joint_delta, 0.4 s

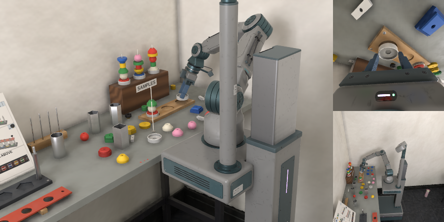R joints -100 -60 -118 98 -35 47 120, 535 -274 54, 28 32 -91, -74 67 1, 57. Torso joints 498. Base. Camera -842 1127 789, 67 -63 -39, -70 -71 -5

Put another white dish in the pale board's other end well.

R488490487501491482505490 B500500500
